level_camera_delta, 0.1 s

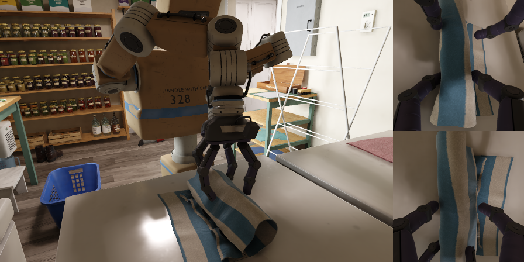R 58 260 427, 1 98 -22, -94 -7 -34, 60, tips 0 -38 146, 0 38 147. L 33 272 503, -13 69 -72, -83 -47 -30, 34, tips 0 26 146, 0 -25 146. Base. Camera 332, -1 30 95, 100 3 0

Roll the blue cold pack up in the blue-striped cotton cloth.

R500511500500500500479t500511500i500488500 L500501500500500500516t500508500i500491500 B500500500
